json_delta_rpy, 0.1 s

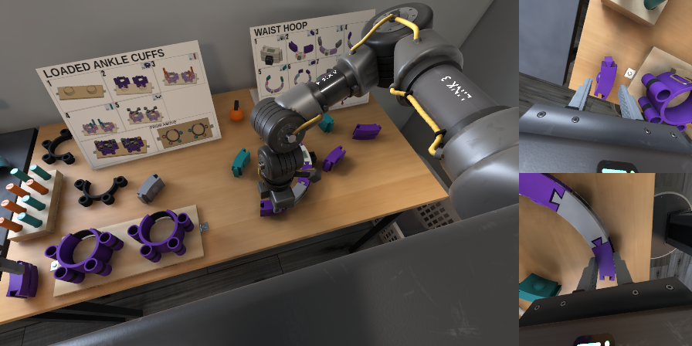R 381 -137 51, 0 0 -100, -100 -3 0, 28. L 364 501 79, 0 0 -100, 16 -99 0, 47. Head -16 58. Camera 116 -18 664, 51 -14 -85, -27 -96 0

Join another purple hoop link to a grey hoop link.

{"right": {"grip": 0.44}}
